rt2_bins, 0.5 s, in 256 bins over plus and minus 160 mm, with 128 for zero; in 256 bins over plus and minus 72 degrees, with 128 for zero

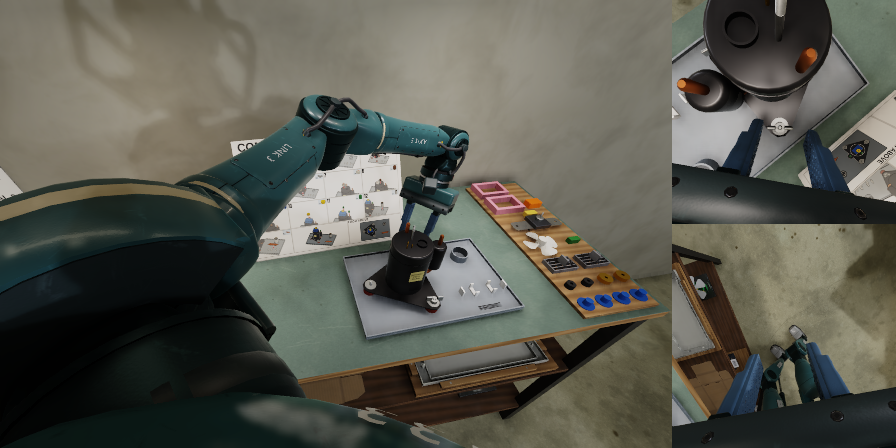R 366 -329 278, -1 0 -100, -57 -82 1, 48. L 541 299 107, -34 -6 -94, -15 99 0, 45. Base. Head 48 41. Camera 85 63 554, 50 56 -66, 75 -67 0

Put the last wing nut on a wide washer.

0 128 128 128 128 128 128 145 128 129 185 128 128 128 152 128 128 128 128 128
